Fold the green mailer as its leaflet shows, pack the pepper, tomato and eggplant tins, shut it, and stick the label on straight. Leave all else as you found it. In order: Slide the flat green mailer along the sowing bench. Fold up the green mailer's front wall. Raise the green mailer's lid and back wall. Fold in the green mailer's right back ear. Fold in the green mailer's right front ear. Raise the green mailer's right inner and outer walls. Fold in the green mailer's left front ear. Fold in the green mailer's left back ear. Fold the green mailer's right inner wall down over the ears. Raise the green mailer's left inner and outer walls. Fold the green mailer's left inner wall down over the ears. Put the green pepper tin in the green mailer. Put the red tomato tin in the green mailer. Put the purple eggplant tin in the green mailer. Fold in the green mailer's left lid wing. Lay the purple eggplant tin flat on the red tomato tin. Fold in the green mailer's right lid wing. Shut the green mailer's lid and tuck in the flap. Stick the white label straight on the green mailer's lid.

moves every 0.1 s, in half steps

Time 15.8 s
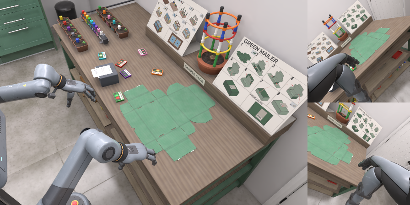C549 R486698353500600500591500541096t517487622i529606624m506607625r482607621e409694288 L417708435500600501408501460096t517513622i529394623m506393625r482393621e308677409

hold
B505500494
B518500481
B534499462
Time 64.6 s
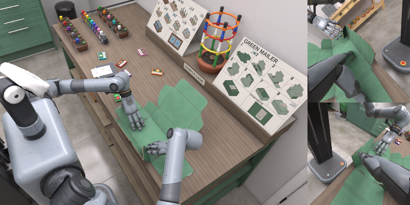C549 R516739372495596471430517569028t558603574i533643596m506653602r478644597e506706291 L469753447493599513448485584096t516523618i534356595m506340591r478354595e376713461

R541508471523514494500i500499501
R528514465527518493500
R527512461527516491500
R537506447521512493500
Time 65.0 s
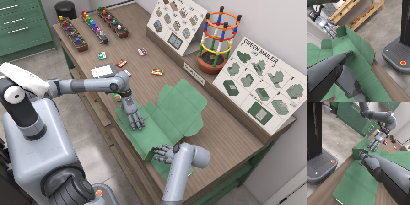C549 R523741365498600491439506579028t558603574i533642597m506653601r478644597e500707278 L469753447493599513448485584096t516523617i534356595m506340591r478354595e376713461

R547502433516510497500
R553498425513508500500 L497520503
R549496426511504501500
R531496456
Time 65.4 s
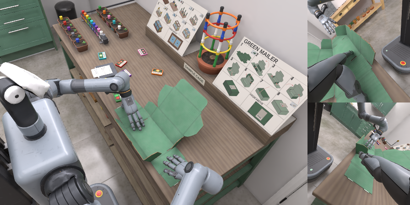C549 R533740350498600502443497582028t558603574i533642597m506653601r478644597e493705266 L469753447493599513448485584096t516523618i534356595m506340591r478354595e376713461

R513500487500502500500
hold
hold
hold
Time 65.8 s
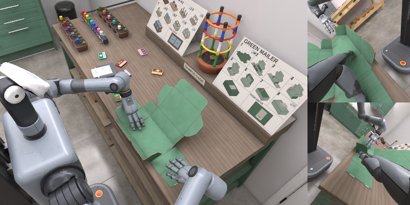C549 R534740348499600503444497583028t558603574i533642597m506653601r478644597e492704266 L469753447493599513448485584096t516523618i534356595m506340591r478354595e376713461

hold
hold
R499500503
hold
R501502502
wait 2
Rt503498501i500499502m500499501
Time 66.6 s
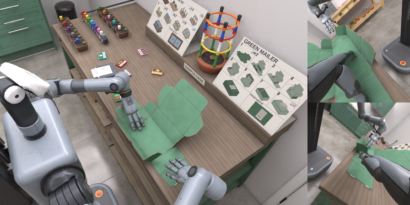C549 R534740348499600502444497583028t558603574i533642597m506653601r478644597e492704265 L469753447493599513448485584096t516523618i534356595m506340591r478354595e376713461

Rt519481511i499491510m500478517r501492508
Rt521453529i497478519m500432522r505453523
Rt499425543i497471521m500402490r508411504
Rt456412539i497474516m500423459r507413465
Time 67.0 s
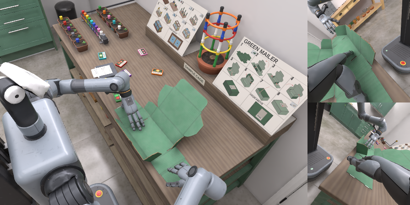C549 R534740348499600502444497583025t578559603i531622615m506580621r483591619e492704265 L469753447493599513448485584096t516523618i534356595m506340591r478354595e376713461

Rt442429519i498484508m500463454r503450448
Rt455462504
Rt479483496m500498492r500498488
Rt492493498r500499497
